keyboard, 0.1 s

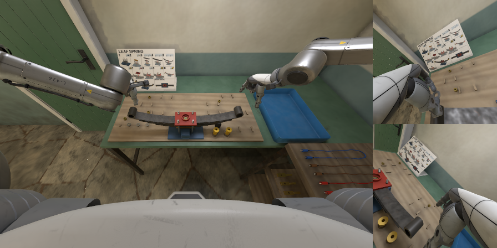R 295 414 443, 0 100 0, -34 0 94, 69, tips 9 -7 133, 16 109 135, 7 47 81, -11 43 71. L -256 446 458, -2 100 3, 39 4 -92, 7, tips 17 -35 123, 19 -67 124, 7 -49 68, -11 -47 60. Base. Head 0 55. Camera 691, 0 82 57, 100 0 0

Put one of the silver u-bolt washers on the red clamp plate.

L> d20 f5 s1 q1 x7
